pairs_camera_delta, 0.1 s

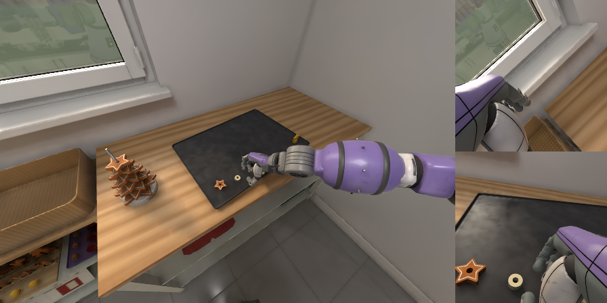R 66 89 563, -39 71 59, -28 -70 66, 18, tips 17 24 106, 17 70 107, 6 43 74, -10 40 66. L -491 -63 282, 1 68 73, 29 70 -65, 96, tips 15 12 123, 21 -106 124, 4 -106 125, -13 -107 122. Base. Camera 508, 0 -68 -73

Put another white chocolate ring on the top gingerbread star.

R: position x=-1 y=-1 z=+0 rotation rx=+0.0 ry=+0.2 rz=+0.1 grip=+1 thumb thumb_x=-1 thumb_y=-1 thumb_z=+0 index index_x=+0 index_y=+0 index_z=+0 middle middle_x=+0 middle_y=+0 middle_z=+0 ring ring_x=+0 ring_y=+0 ring_z=+0 | L: position x=+0 y=+0 z=+0
